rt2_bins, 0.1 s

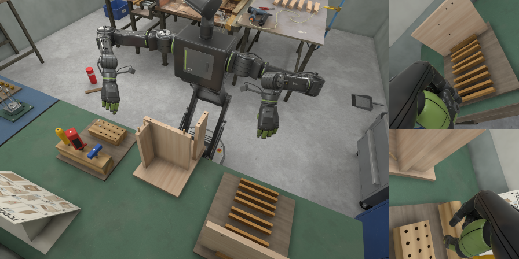R 470 -270 1014, 21 -18 -96, 69 72 1, 7, tips 15 31 124, 16 63 125, 7 44 74, -10 40 66, -22 39 59. L 361 401 1090, -3 10 -100, -96 -26 0, 0, tips 21 -44 81, 18 -47 124, 6 -43 74, -9 -40 66, -22 -39 60. Base. Camera 990 355 1778, -60 -23 -77, -42 91 6

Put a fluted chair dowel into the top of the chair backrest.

0 128 115 115 128 128 128 235 128 128 128 128 128 128 128 128 128 128 128 128 128 128 128 128 128 128 128 128 128 255 128 128 128 128 128 128 128 128 128 128 128 128 128 128 128 128 128 128
